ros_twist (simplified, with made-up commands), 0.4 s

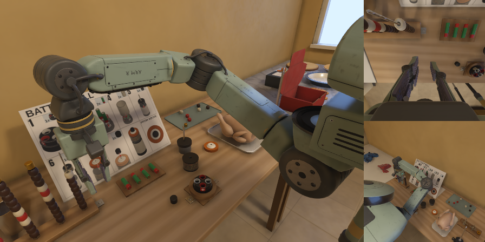R 554 360 165, 1 0 -100, 1 -100 0, 28. Base. Camera 153 421 510, 67 -55 -50, -65 -75 -5

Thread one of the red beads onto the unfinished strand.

twist: {linear: {x: 0.075, y: -0.213, z: -0.013}, angular: {x: 0.00, y: 0.00, z: 0.00}}
gripper: {position: 0.028}
cmd_vel: {linear: {x: 0.000, y: 0.000}, angular: {z: 0.000}}
